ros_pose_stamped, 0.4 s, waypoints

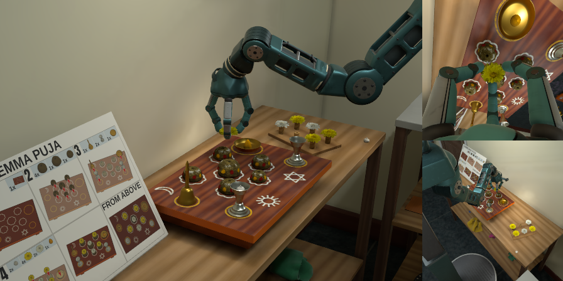R 544 227 153, 0 0 -100, -100 8 0, 38, tips 0 -26 152, 25 14 153, -24 14 152. Base. Camera -166 1531 763, 46 -79 -40, -86 -51 3
pose: {position: {x: 0.5444, y: 0.2265, z: 0.1534}, orientation: {x: 0.678, y: -0.735, z: 0.000, w: 0.001}}
gripper: {position: 0.0383}
thumb: {thumb_x: 0.0000, thumb_y: -0.0265, thumb_z: 0.1525}
index: {index_x: 0.0246, index_y: 0.0142, index_z: 0.1526}
middle: {middle_x: -0.0238, middle_y: 0.0138, middle_z: 0.1523}
base: {forward: 0.0000, left: 0.0000, turn_left: 0.000}

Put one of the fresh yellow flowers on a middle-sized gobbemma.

pose: {position: {x: 0.5631, y: 0.3628, z: 0.1625}, orientation: {x: 0.764, y: -0.645, z: 0.000, w: -0.002}}
gripper: {position: 0.0237}
thumb: {thumb_x: 0.0000, thumb_y: -0.0232, thumb_z: 0.1514}
index: {index_x: 0.0202, index_y: 0.0116, index_z: 0.1512}
middle: {middle_x: -0.0200, middle_y: 0.0115, middle_z: 0.1513}
